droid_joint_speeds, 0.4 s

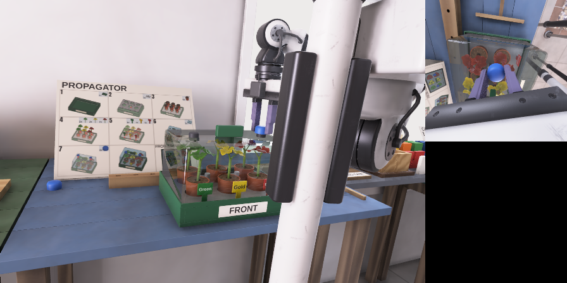R joints 56 104 -57 138 -56 100 -33, 488 82 192, 0 0 -100, -84 -55 0, 33. Torso joints 567. Base. Camera -192 327 301, 96 -17 -21, -16 -98 8

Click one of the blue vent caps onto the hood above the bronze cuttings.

[0.00, -0.03, -0.06, 0.04, -0.06, -0.03, 0.01, 1.00, 0.000, 0.000, 0.000, 0.000]
